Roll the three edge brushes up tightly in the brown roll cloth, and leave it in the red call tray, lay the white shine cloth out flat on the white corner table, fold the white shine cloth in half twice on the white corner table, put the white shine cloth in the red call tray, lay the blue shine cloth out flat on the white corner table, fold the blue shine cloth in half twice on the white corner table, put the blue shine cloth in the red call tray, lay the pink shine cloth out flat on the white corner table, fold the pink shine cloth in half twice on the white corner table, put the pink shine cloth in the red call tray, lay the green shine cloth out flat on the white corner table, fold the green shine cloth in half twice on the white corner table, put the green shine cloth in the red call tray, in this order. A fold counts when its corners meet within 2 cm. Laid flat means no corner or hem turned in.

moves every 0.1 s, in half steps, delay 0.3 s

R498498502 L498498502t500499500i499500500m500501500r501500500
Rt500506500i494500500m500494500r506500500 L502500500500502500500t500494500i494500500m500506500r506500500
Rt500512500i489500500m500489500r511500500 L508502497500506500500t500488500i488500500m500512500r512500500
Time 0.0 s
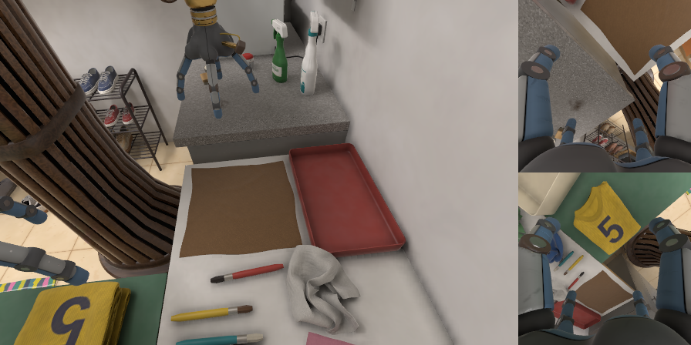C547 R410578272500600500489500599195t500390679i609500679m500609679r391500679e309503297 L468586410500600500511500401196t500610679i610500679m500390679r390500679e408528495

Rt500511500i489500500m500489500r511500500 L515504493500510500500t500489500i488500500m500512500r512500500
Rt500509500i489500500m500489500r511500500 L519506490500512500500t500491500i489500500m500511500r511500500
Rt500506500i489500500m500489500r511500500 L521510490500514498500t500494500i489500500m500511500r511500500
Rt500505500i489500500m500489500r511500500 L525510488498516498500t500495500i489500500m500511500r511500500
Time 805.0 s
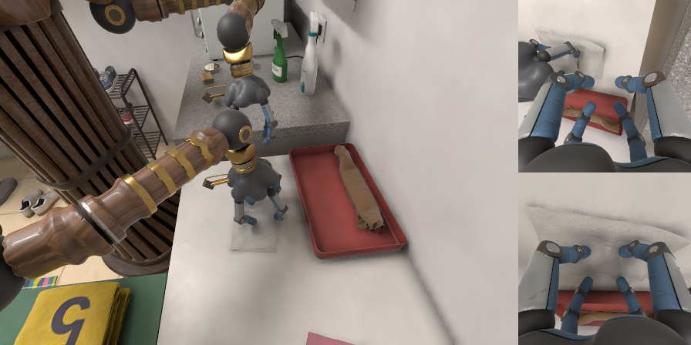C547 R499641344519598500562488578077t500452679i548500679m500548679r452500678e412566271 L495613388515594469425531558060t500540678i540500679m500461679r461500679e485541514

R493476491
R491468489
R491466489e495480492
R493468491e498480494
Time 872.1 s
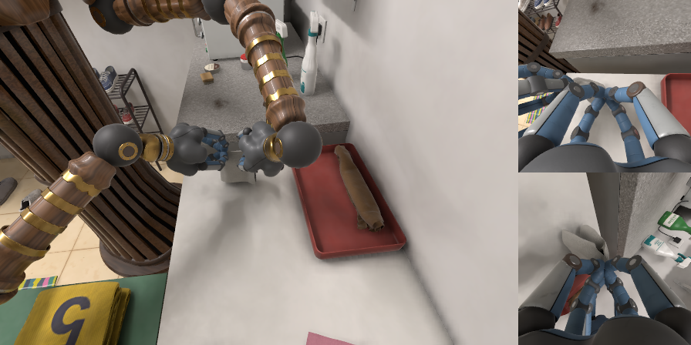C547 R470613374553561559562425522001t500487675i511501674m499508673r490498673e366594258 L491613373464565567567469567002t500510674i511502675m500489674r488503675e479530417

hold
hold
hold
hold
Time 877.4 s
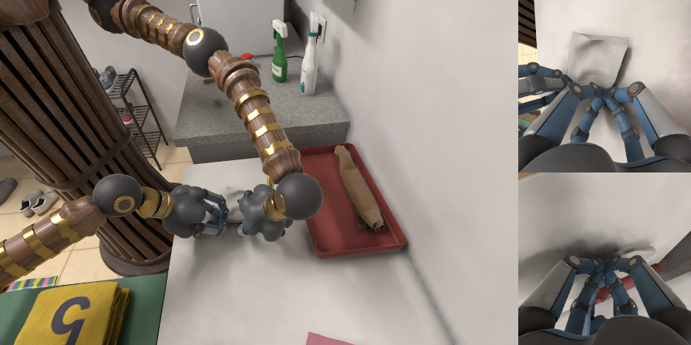C547 R469642336553580530563440549001t500488675i511501674m499508673r490498673e350583251 L490642335463586537568498573002t500510674i511502675m501489674r488503674e467553398

Rt500511493i483499489m501486490r515502490 Lt500492495i482498488m499517489r518497489
Rt500503498i493499496m501496497r505502497 L498496502t500499499i493498495m499507496r508497496
R500496500t500495503i505499503m501508504r493502504 Lt500507504i505498502m499495503r496497502
Rt500492504i510499505m501512506r489502506 L496496502t500510505i509498504m499491504r492497504
R498496502t500487503i515499504m501515505r486502505 Lt500514504i515498504m500485504r486496504
R498496502 L496494504i512500503r489499503
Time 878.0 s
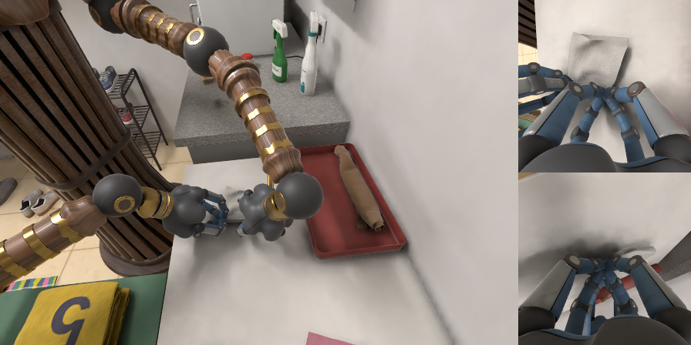C547 R469641336553580530563440549005t500486676i512501675m499510674r489498674e350583251 L490641335463586536568498573005t500512675i512502675m500487675r487503675e467553398

R498496500t500490502i507500501 L498494504i507500501m500493501
R498496500t500492502i502500500r497500500 L498496502i502500500m500498500r495500501
R498496500t500491502i502500500m500503500r497500500 L498494500t500502500i502500500m500498500r494500501
R496494500t500491502r497500500 L498492500
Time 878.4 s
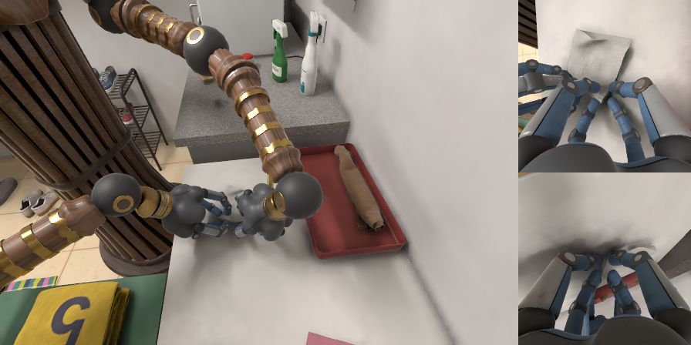C547 R469641336553580530563440549028t500477677i526500679m500525679r476500679e350582251 L490641335463586536568498573032t500525679i526500679m500474679r476500679e467552398

R494492498t500492503e498488494 L500488500r495500500
R492488499t500493503 L502486500r498500500
R490484497t500493502i502500500m500503500r498500500 L504480498t500502500i502500500m500498500r499500500
R488480495t500496501r498500500 L506472494
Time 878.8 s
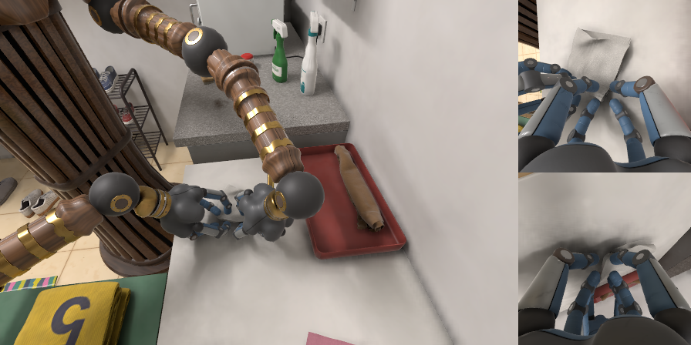C547 R469639335553580530563440549037t500471678i527500679m500527679r473500679e350581250 L491639334463586536568498573036t500527679i527500679m500472679r471500679e466553397

R485478493t500503499 L509466491t500502500
R483476493t500505499 L509468493
R486478495 L502478498e429540439
R492488499t500502499 L494490504e453528464
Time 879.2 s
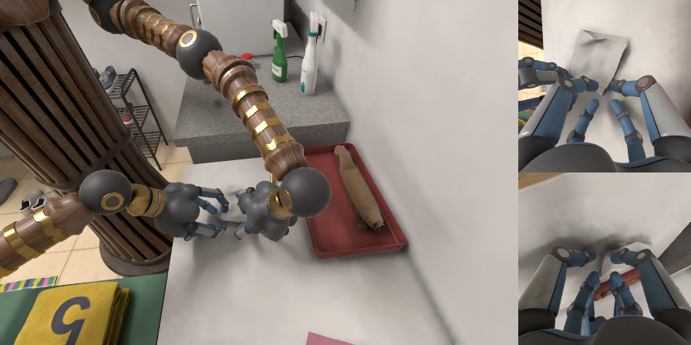C547 R466636334553580530563440549045t500465680i529500679m500530679r471500679e347578249 L493634331463586536568498573039t500529679i529500679m500471679r470500679e462554392

Le481512487
hold
hold
hold
